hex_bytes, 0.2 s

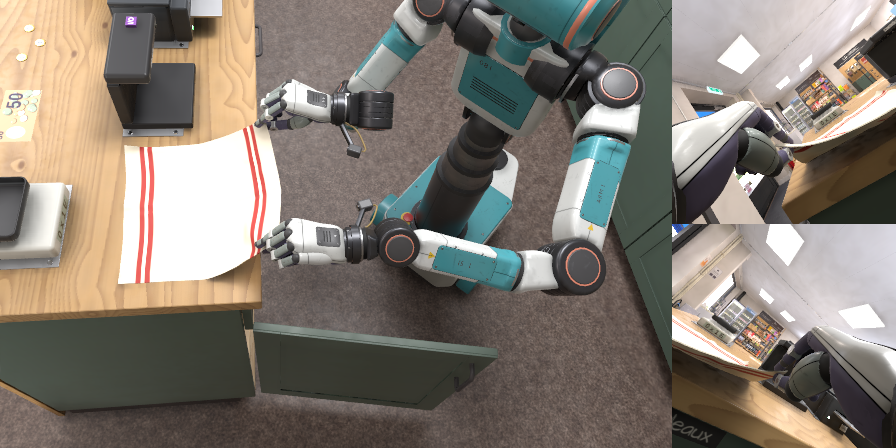R -68 837 692, -79 61 -1, -61 -79 -1, 0, tips 16 42 122, 22 55 121, 5 36 100, -9 29 92, -21 31 87. L -44 841 419, -77 64 -6, 64 77 5, 0, tips 18 -47 119, 22 -60 122, 5 -29 74, -8 -26 70, -18 -29 63. Camera 1769, 8 87 49, 100 -9 0

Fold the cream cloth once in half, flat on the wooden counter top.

7F98008008007FF801FFF8008008007F97D97F38008008008008008008008008008097F8806800801801FFF800800800800800800800800800800800800800800800
